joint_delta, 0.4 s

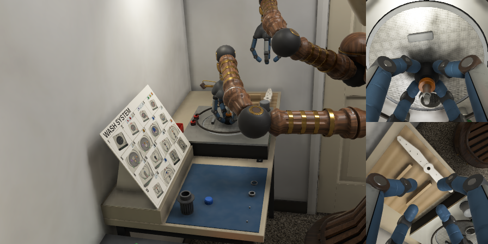R joints -42 116 60 118 53 101 9, 462 -402 1107, 0 0 -100, 9 100 0, 55, tips 0 -37 179, 37 0 179, 0 38 179, -37 0 179. L joints 17 94 -73 95 96 -106 -159, 638 -46 955, 0 0 -100, 53 -85 0, 36, tips 0 27 178, 28 -1 178, 0 -29 178, -28 0 178. Torso joints 96. Camera 507 1494 1679, 19 -88 -43, -98 -17 -10

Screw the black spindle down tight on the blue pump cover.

R500500500500500500500501i501500500r500500500 L506517483501516520515488t500501500i500499500m499500500r499500500
